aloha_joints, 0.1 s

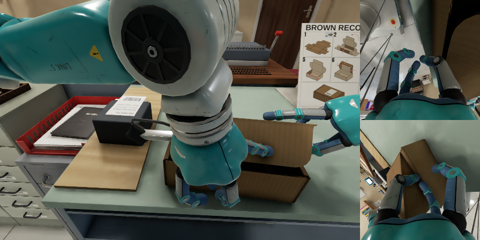R joints 54 51 -68 98 -95 41 35, 483 -116 825, 18 62 -77, -94 -12 -32, 5, tips 0 -12 123, 39 0 123, 0 6 120, -95 0 108. L joints 56 26 -71 121 -131 89 141, 321 20 831, 17 -20 -96, 74 68 -1, 3, tips 0 8 123, 24 0 124, 0 -8 123, -96 0 109. Torso joints 437. Base. Head 17 33. Camera 161 26 1049, 80 24 -55, 29 -96 0
[0.982, 0.461, -1.239, 2.107, -2.283, 1.557, 2.453, 0.02, 0.000, 0.008, 0.123, 0.024, 0.000, 0.124, 0.000, -0.008, 0.123, -0.096, 0.000, 0.109, 0.951, 0.886, -1.191, 1.707, -1.654, 0.714, 0.611, 0.04, 0.000, -0.012, 0.123, 0.039, 0.000, 0.123, 0.000, 0.006, 0.120, -0.095, 0.000, 0.108, 0.437, 0.000, 0.000, 0.000, 0.297, 0.581]

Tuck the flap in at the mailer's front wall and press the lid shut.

[0.977, 0.462, -1.239, 2.036, -2.276, 1.525, 2.411, 0.03, 0.000, 0.008, 0.123, 0.024, 0.000, 0.124, 0.000, -0.008, 0.123, -0.095, 0.000, 0.110, 0.927, 0.899, -1.198, 1.751, -1.774, 0.654, 0.671, 0.08, 0.000, -0.012, 0.123, 0.040, 0.000, 0.123, 0.000, 0.012, 0.123, -0.095, 0.000, 0.109, 0.436, 0.000, 0.000, 0.000, 0.297, 0.581]
